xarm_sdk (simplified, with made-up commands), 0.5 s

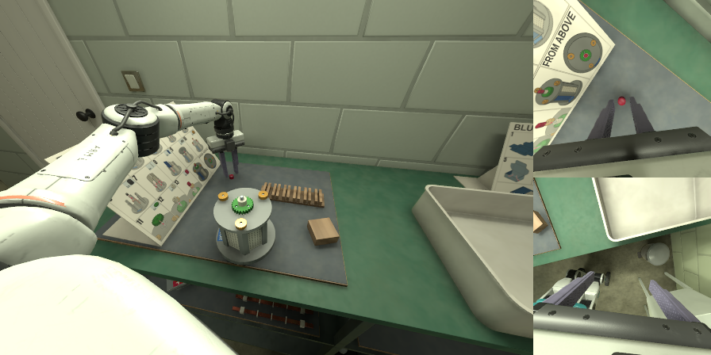R 384 -348 289, 0 0 -100, 0 -100 0, 128. L 577 498 45, 0 0 -100, 91 -42 0, 35. Head 32 38. Camera 143 46 490, 67 42 -62, 53 -85 0
right.set_servo_cartesian([383.6, -348.3, 289.4, -180.0, 0.0, 0.0])
right.set_gripper_position(850)
left.set_servo_cartesian([577.3, 498.1, 45.3, 179.9, 0.1, 65.3])
left.set_gripper_position(234)
head.move(32.2, 38.0)

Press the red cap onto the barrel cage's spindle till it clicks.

right.set_servo_cartesian([383.5, -348.2, 289.2, -180.0, 0.0, -0.1])
left.set_servo_cartesian([577.4, 498.5, 27.5, 179.9, 0.1, 65.3])
